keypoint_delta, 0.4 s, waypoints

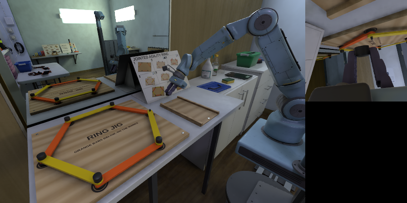R 71 294 715, -62 72 -31, 45 0 -90, 22. Base. Camera 399, -1 44 90, 100 3 0

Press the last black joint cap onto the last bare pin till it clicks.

R438511440510499481490499520 B500500500
